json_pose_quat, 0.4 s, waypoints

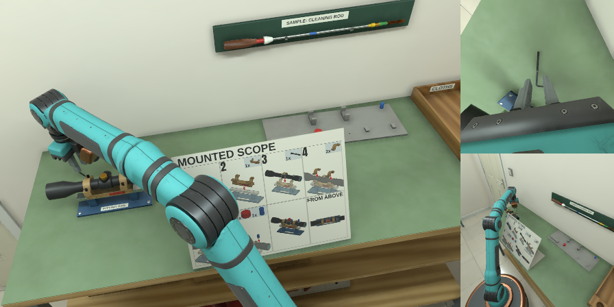R 727 601 911, 0 0 -100, 87 -49 0, 23. Base. Camera -147 204 1757, 70 -6 -72, -15 -99 -7
{"arm": {"position": [0.727, 0.601, 0.911], "rotation": [0.000, 0.864, 0.504, -0.003], "gripper": 0.023}, "base": [0.000, 0.000, 0.000]}

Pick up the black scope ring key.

{"arm": {"position": [0.725, 0.600, 0.861], "rotation": [-0.002, 0.866, 0.500, 0.001]}}
